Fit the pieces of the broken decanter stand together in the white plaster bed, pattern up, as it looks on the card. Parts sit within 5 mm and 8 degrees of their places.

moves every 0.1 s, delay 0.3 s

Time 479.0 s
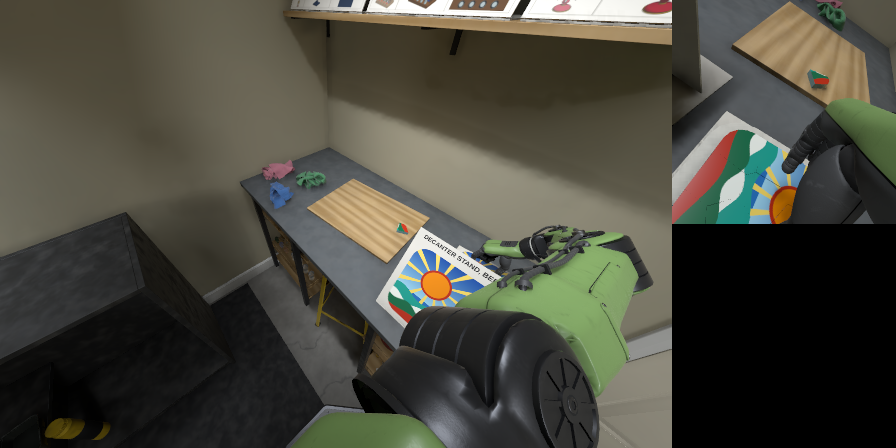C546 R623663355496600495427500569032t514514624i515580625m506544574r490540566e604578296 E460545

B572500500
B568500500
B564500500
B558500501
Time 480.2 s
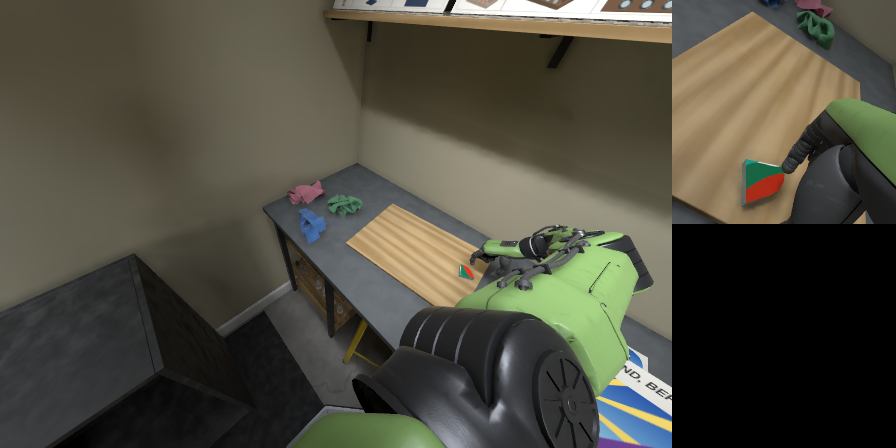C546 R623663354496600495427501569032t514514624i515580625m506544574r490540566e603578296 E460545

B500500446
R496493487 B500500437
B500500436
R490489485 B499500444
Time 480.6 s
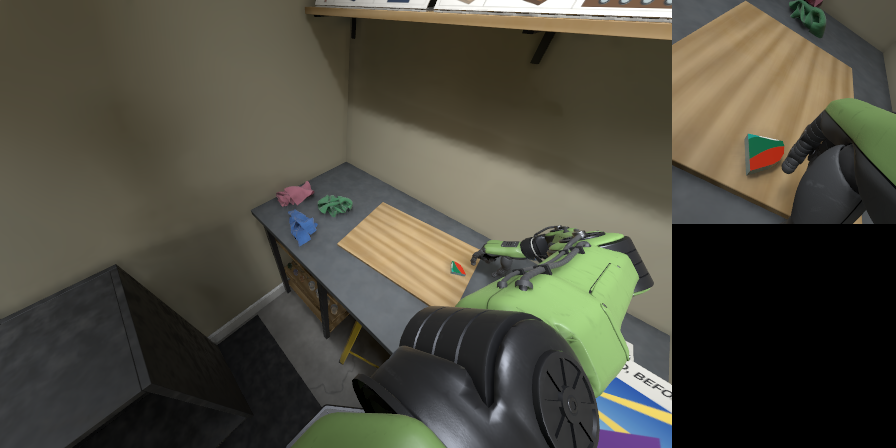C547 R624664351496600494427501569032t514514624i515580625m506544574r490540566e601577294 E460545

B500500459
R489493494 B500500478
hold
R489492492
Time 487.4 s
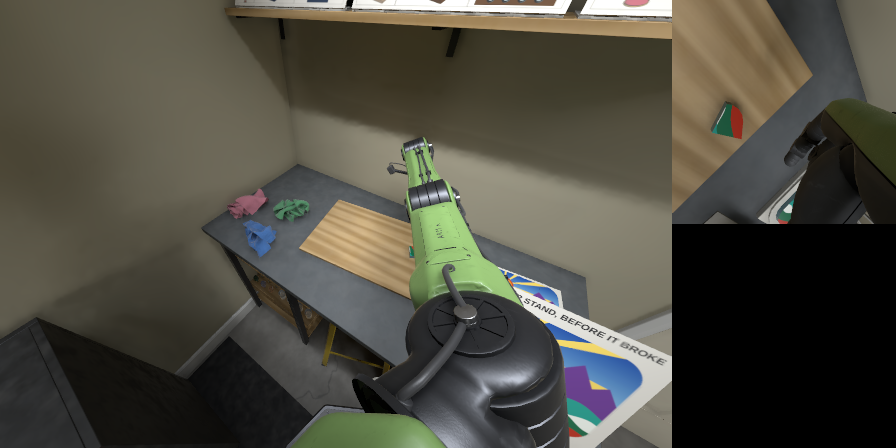C546 R573633379508552415549572549047t515504624i515589625m506544574r490540566e549580331 E460545

hold
hold
R496496482
R496489482e499490500
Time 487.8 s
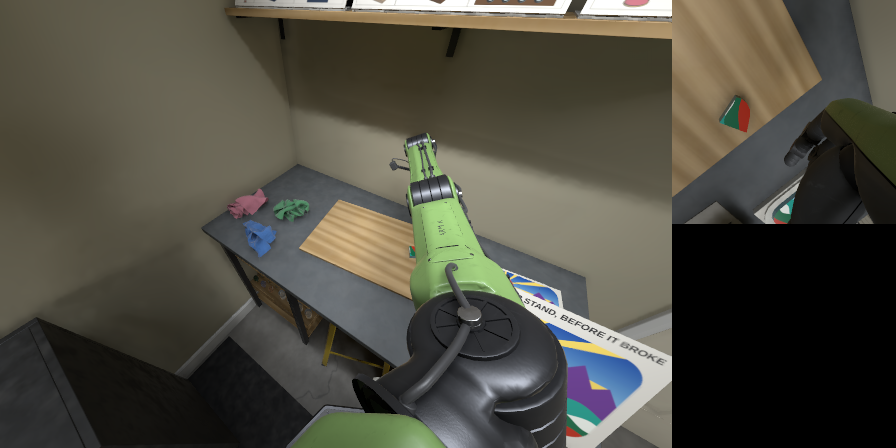C546 R573631378511550414542576549047t515504624i515589625m506544574r490540566e549578332 E460545

R497481482e499481500
R497477482e499477500
R497481481e499482500
R496488481e499490500
hold
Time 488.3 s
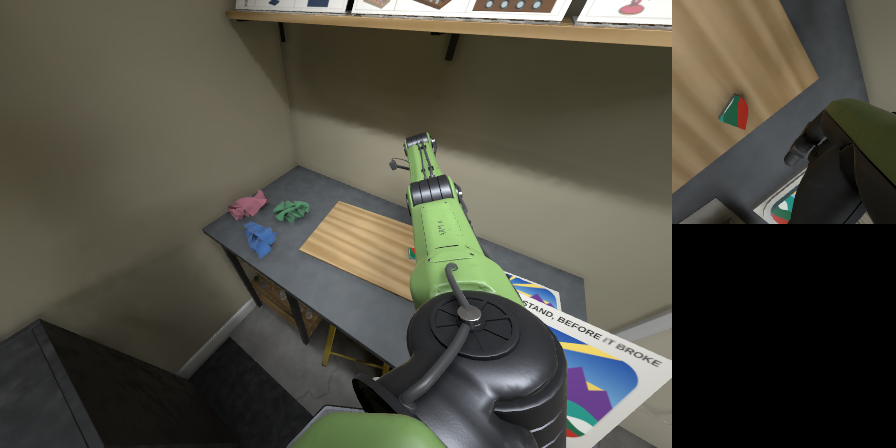C546 R573630378511550414542576549047t515504624i515589625m506544574r490540566e549578331 E460545

hold
R497498482
hold
Rt500503500i500499500
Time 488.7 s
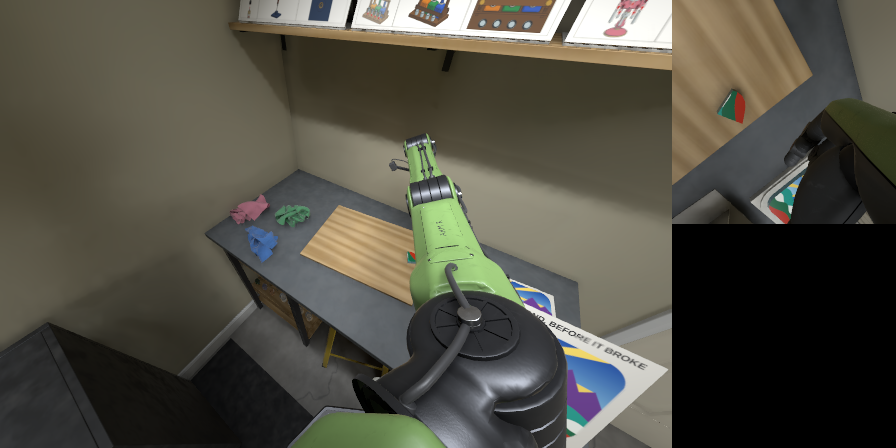C546 R573631378511550414542576549047t515504624i515589625m506544574r490540566e549578332 E460545

R497502482502502498500t500507500i500490500
R497508482504506494500
R496516483506511489500t500505500i500496500
R496522483509515485500t500505500i500498500
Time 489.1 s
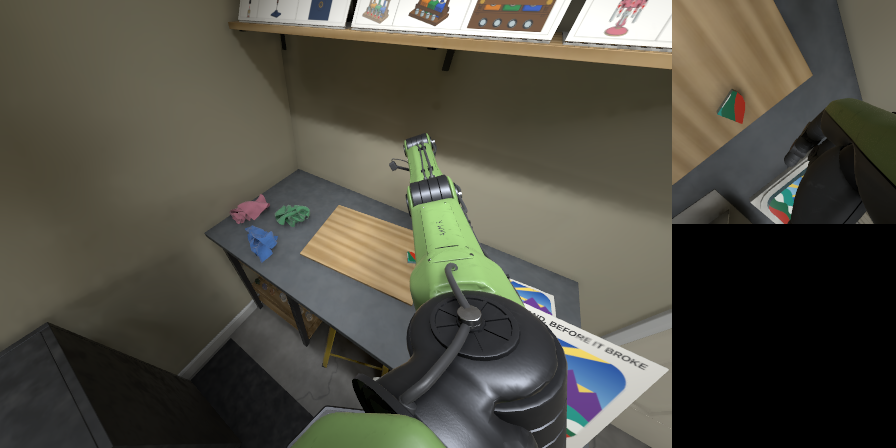C546 R573631378510550414542576549045t515506624i515588625m506544574r490540566e549578332 E460545

R497528484511517483500i500496499
R498530483513518483500t500499500i500499500
R499531483514518483500t500501500i500498500
R499530482515518483500i500501500
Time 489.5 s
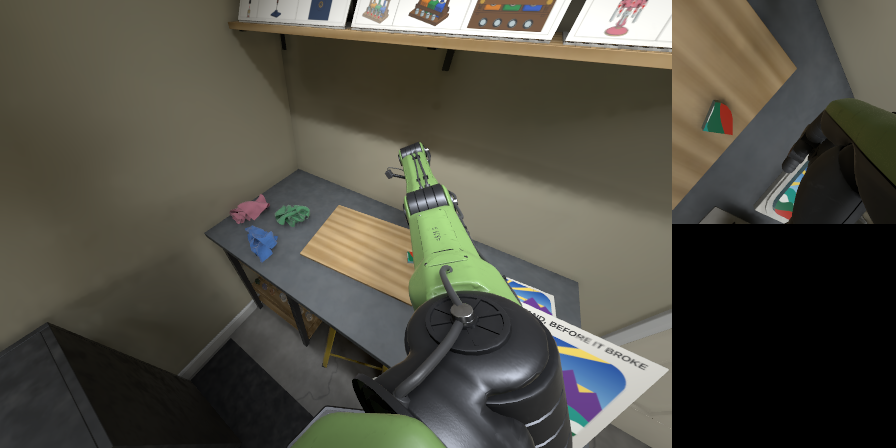C546 R573639379505557418562563547034t514513624i515580626m506544574r490540566e548583330 E460545

R500530482516517484500
R500530481516517485500i500501500
R500529481517517485500
R500528480518516486500
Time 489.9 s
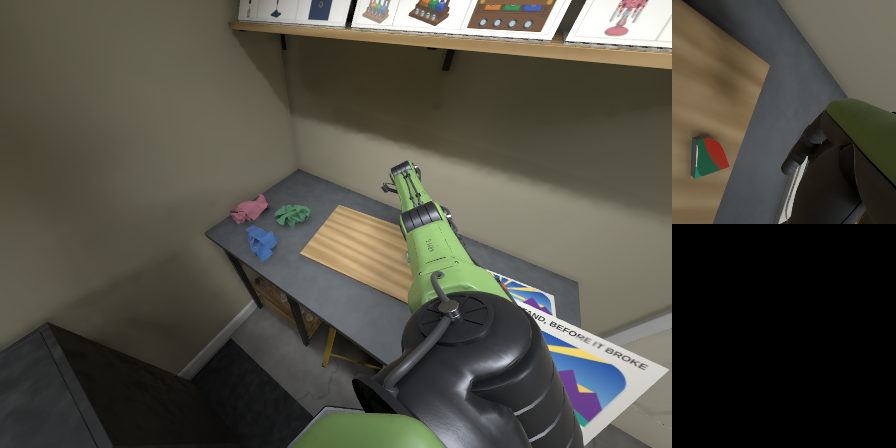C546 R573654379501571430585536538032t514514624i515578625m506544574r490540566e548592327 E460545

R501526480517515488500
R502522480515513490500
R501516481513511493500
R501511482510508495500
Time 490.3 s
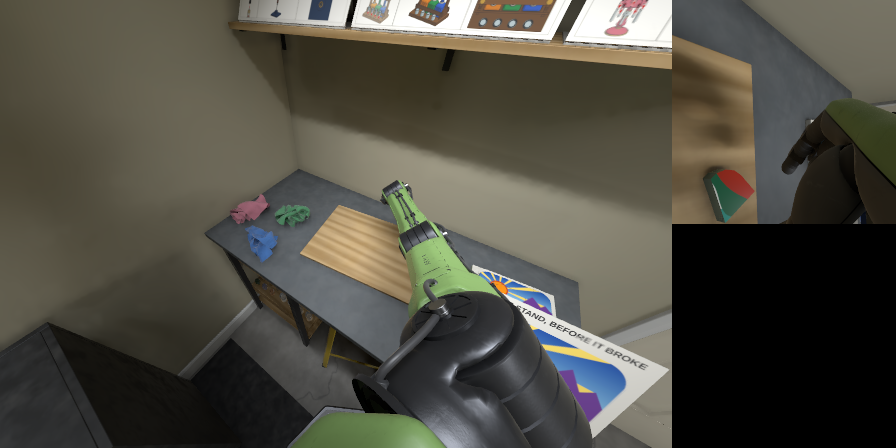C546 R573668378502586449597511522032t515514624i515579625m506544574r490540566e549602321 E460545

R502505483506505497500
R501499485
R501495486501500500500
hold
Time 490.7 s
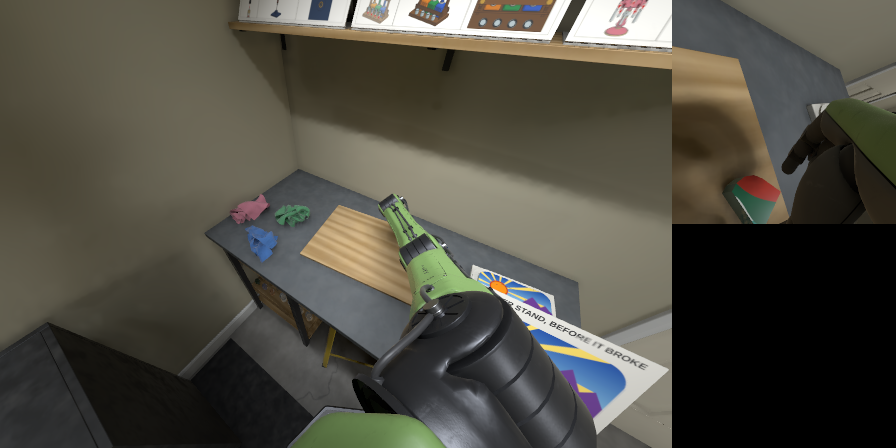C546 R573676377505593463600499509032t515514624i515579625m506544574r490540566e549608317 E460545

Rt500498500i500502500
R501490487498498502500t500490500i500510500
R500484489494495504500
R499476490489492507500
R498470490486489510500
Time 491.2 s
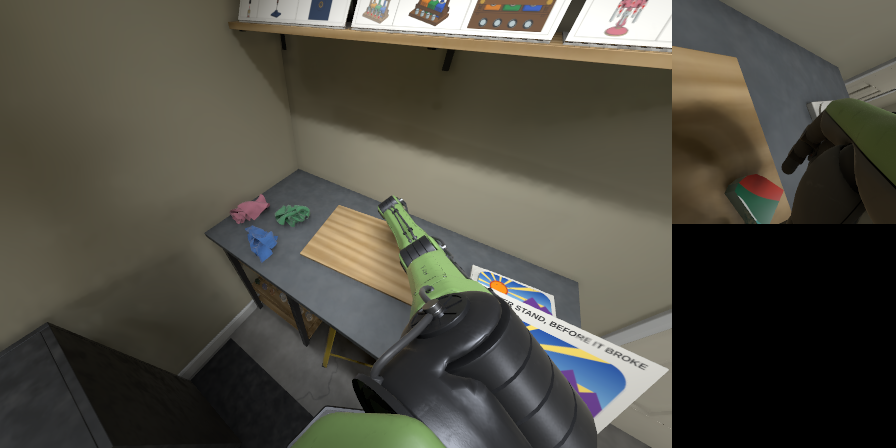C546 R573677377505593464600498508032t514514624i515579625m506544574r490540566e550609316 E460545

R497466489484486512500
R497464487483485514500
R496463485483484515500
R496462484484484516500
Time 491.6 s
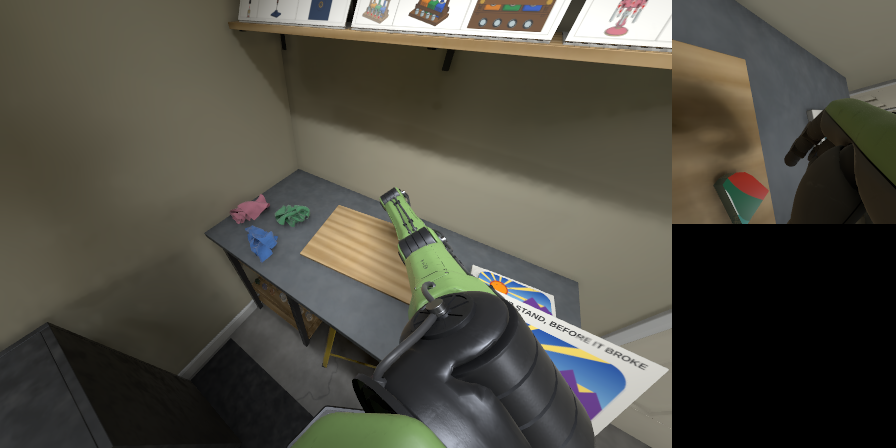C546 R573670378502587451598508518046t514505624i515589625m506544574r490540566e548604320 E460545

R495462483484483517500
R495462482485483518500
R495465481487484517500
R495470480489486516500
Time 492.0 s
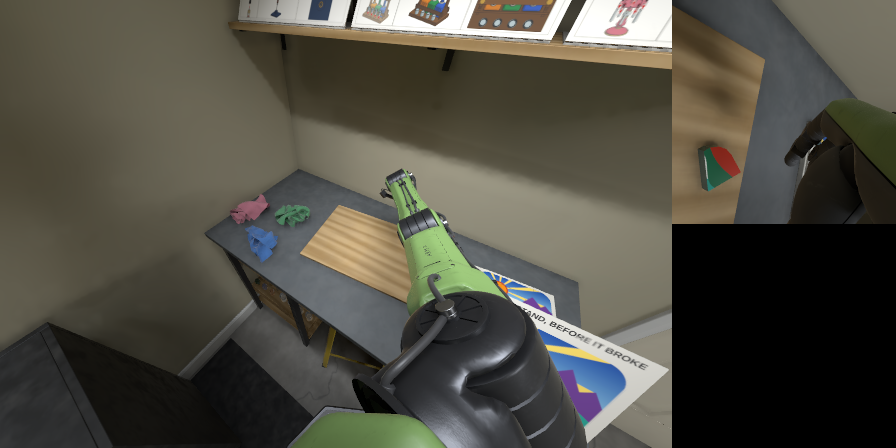C546 R571656378499573431588533534047t514505624i515589625m506544574r490540566e547594326 E460545

R496476480491488513500
R497481480494491510500
R497487480497495506500
hold
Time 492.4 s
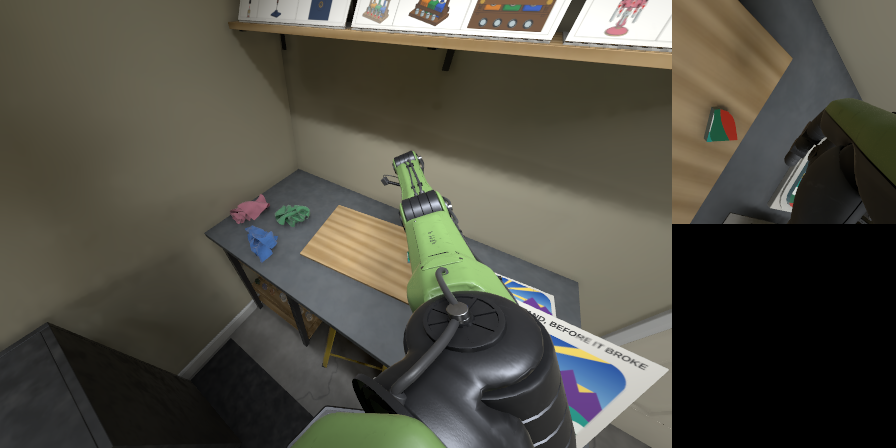C546 R570643377500557418568560542047t514505624i515589625m506544574r490540566e547585330 E460545

hold
R496498481500500500500
Rt500504500i500498500
R497502482502502497500t500507500i500495500
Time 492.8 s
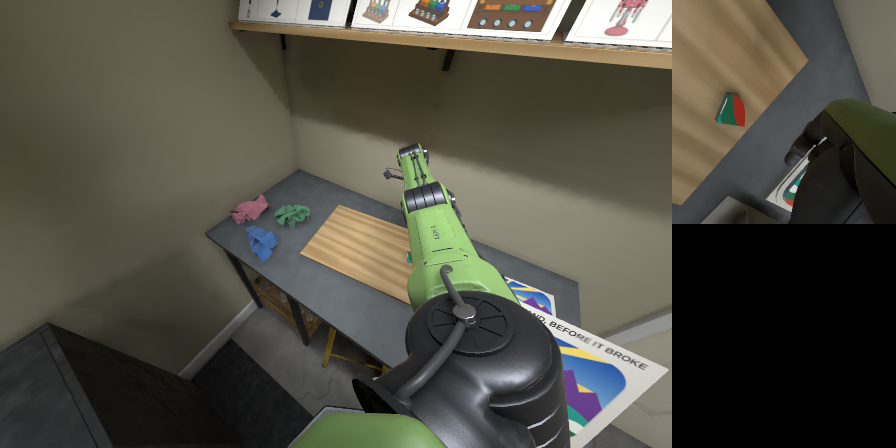C546 R570638377502552415558569543047t514505624i515589625m506544574r490540566e547582331 E460545

R498508483505506493500i500495500
R499516484508510489500t500505500i500495500
R500522485511513485500t500504500i500495500
R501527485513515483500t500501500i500497500
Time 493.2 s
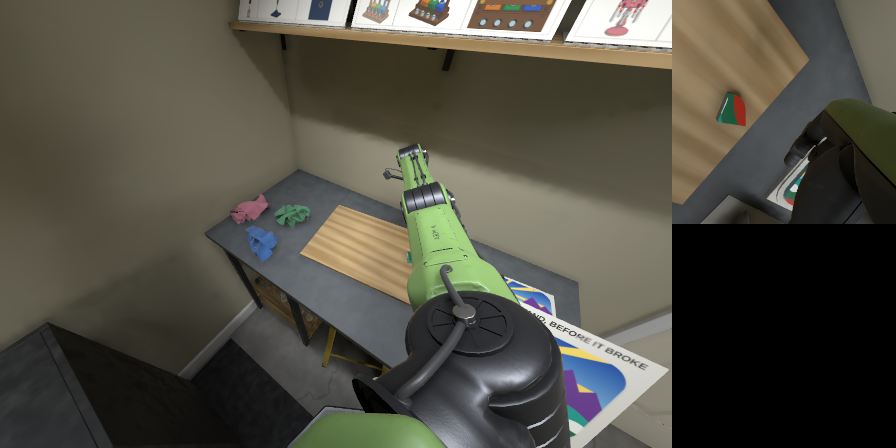C546 R570638376502552415560568543043t514508624i515587625m506544574r490540566e547582331 E460545

R502529484515516482500t500499500i500499500
R502529484516516483500t501501500i501498500
R502529483517516484500t501506500i501493500m500500499r500500499
R503529483518515485500t501500500i500499500m500500501r499500500
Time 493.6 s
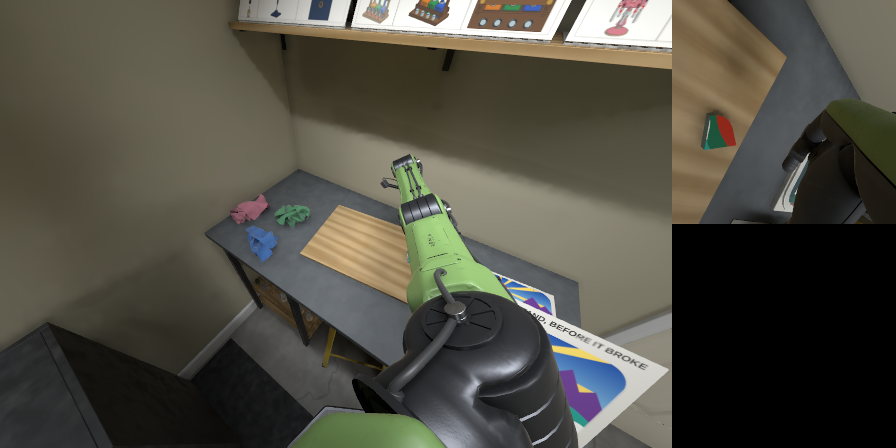C546 R570648377499563423578549539034t514513624i515581625m506544574r490540566e547589328 E460545

R503529482519515485500t500501500i499500500r500500501
R504526481518514487500m500500501r500500501
R503522481516512490500i500501500
R503516482513510492500
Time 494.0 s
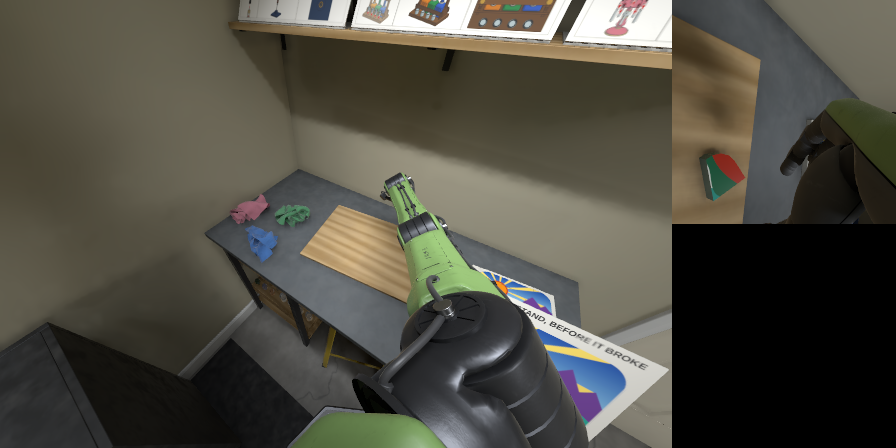C546 R572663378500580440594521528029t515516624i516577625m506544574r490540565e547599323 E460545

R503510483511507494500
R502504484507505497500
R501499485503502499500
hold
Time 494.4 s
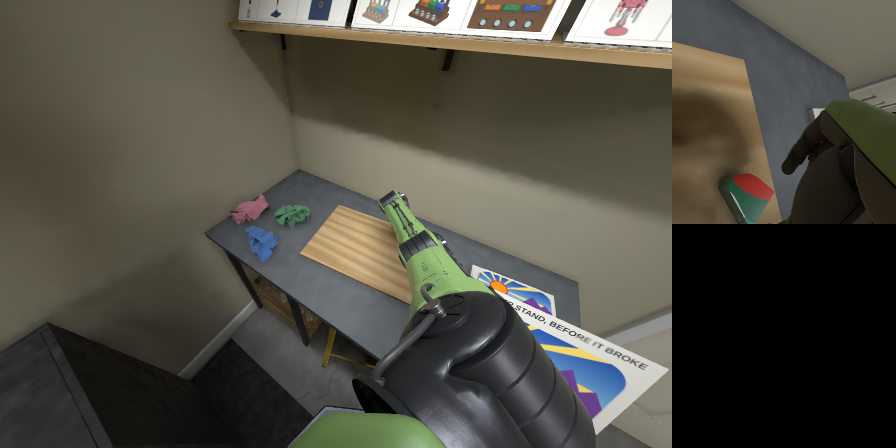C546 R573674377504591459599502513032t515515624i515579625m506544575r490540566e549607318 E460545

hold
R502500487500500502500
R503505486500500503500
R502506486501500502500
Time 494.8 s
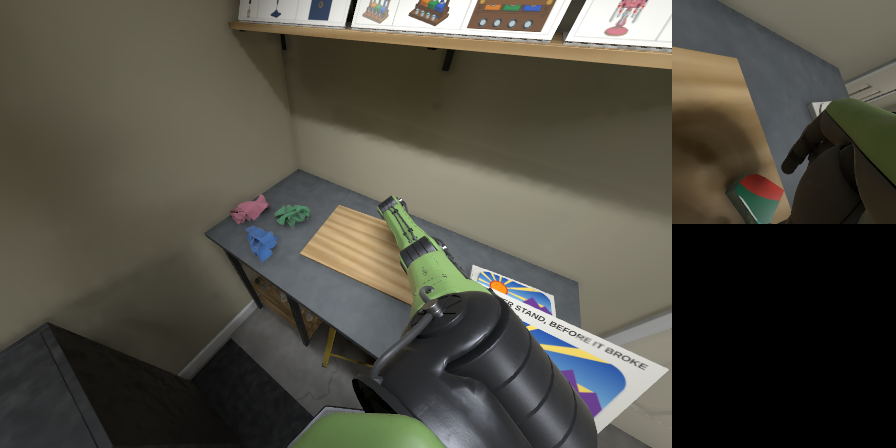C546 R573677377505593464600498509032t515515624i515579625m506544575r490540566e550609316 E460545

R501504486502499501500
R501501486
R501499486
R500496486501500500500
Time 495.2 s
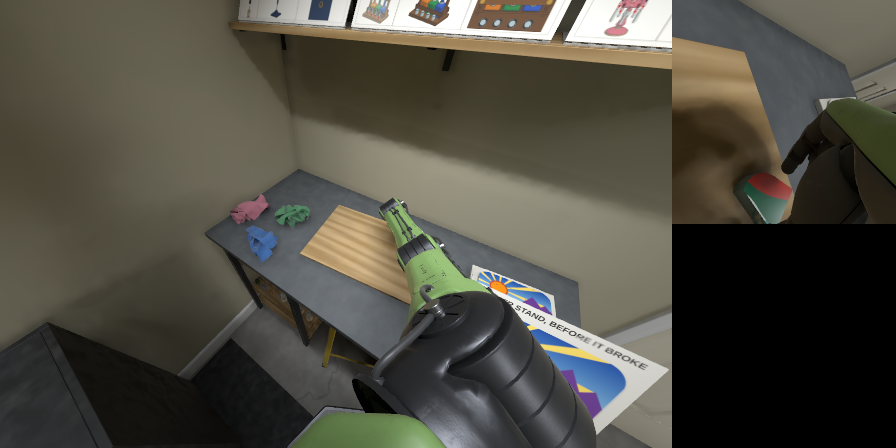C546 R574680377503593464600500509032t515515624i515579625m506544575r490540566e548608317 E460545

hold
hold
hold
Rt500504500i500496500
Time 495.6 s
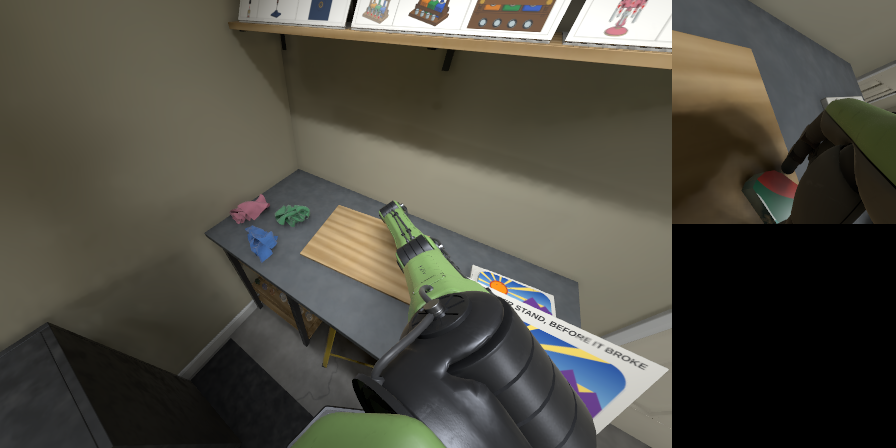C546 R574683377503594465600500509032t515515624i515579625m506544575r490540566e548609317 E460545

Rt500512500i500488500
R501494487i500488500
Rt500504500i500496500m500500499r500500499
Rt500506498i501494498m500500497r500500497
Rt501510498i502491498
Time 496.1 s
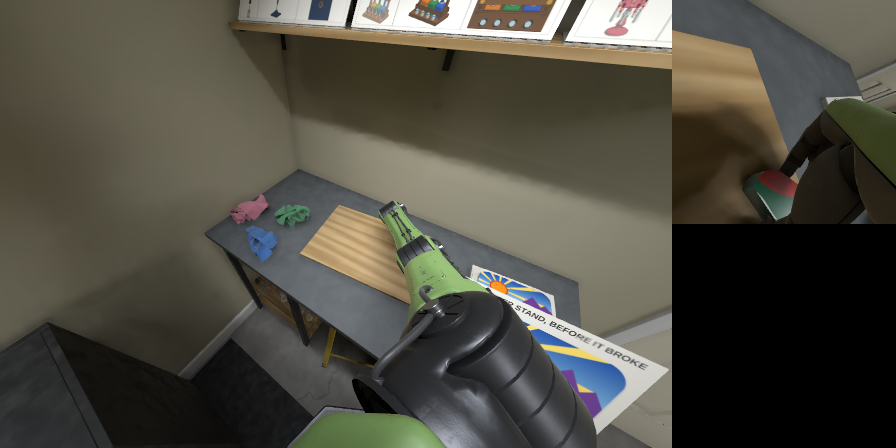C546 R574683377503594465600500509022t515521624i515573626m506544575r490540566e548609317 E460545

Ri501491498m500500497r500500497
R501491486t501512498i501489498m500500497r500500497
R501486486499500500500m500500497r500500497
R501480487498500499500m500500497r500500497
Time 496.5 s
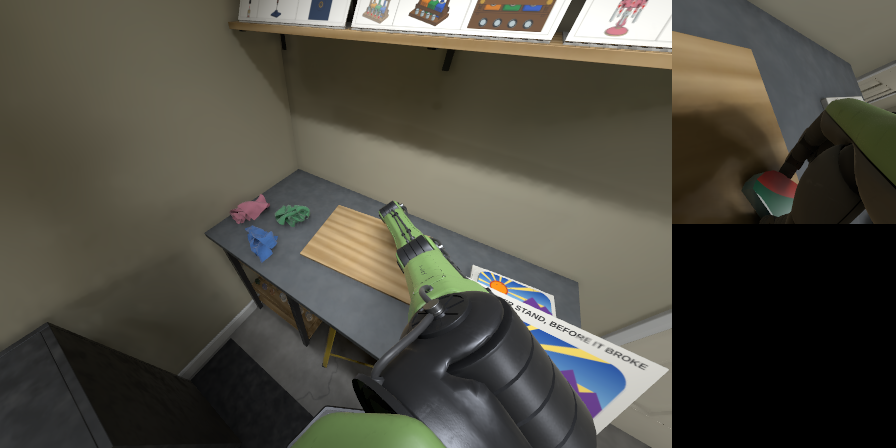C546 R574683377503594466600500509021t515522624i516572625m506544572r490540564e548609317 E460545

R500477487498500499500m500500497r500501497
R500482486
Rm500500497r500501497
hold
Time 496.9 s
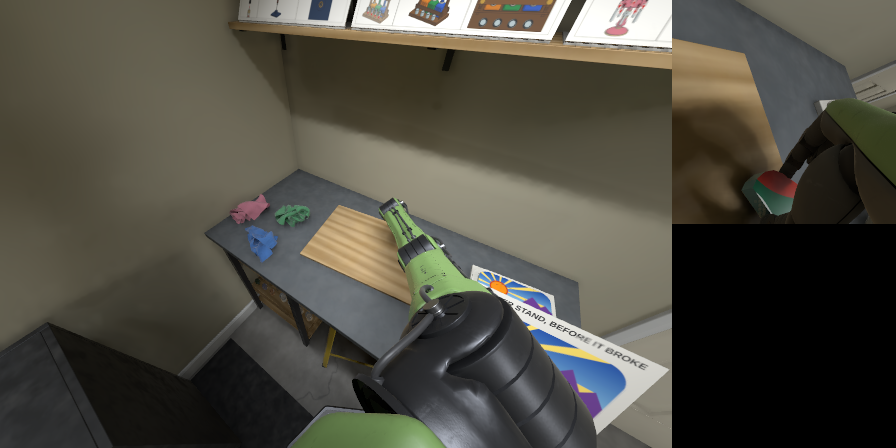C546 R574679377504593464600499509020t515522624i515572625m507544568r490540560e549608317 E460545

Rm500500497r500501498
R502494488
R507488497504495500500
R514481508507490500500m500501499r500501499
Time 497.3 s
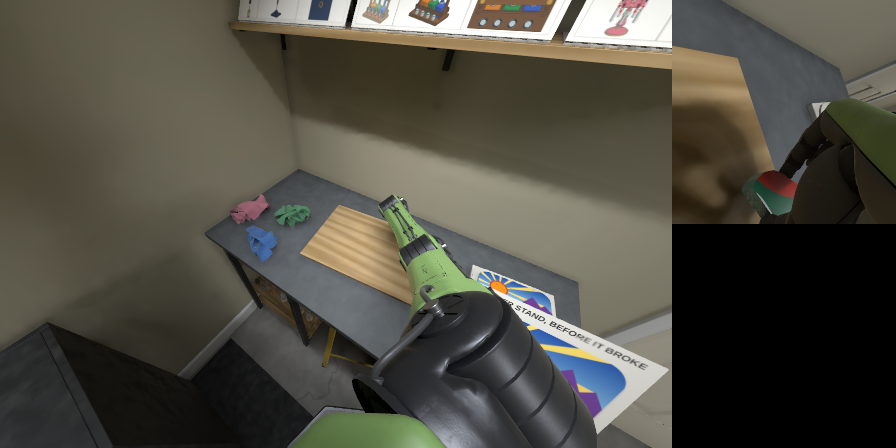C546 R574676377505593463600499509020t515522624i515572625m507544565r490541557e549608317 E460545

R520475519511484499500
R524470526513479498500
R525469528514475496500
R524469527514474494500
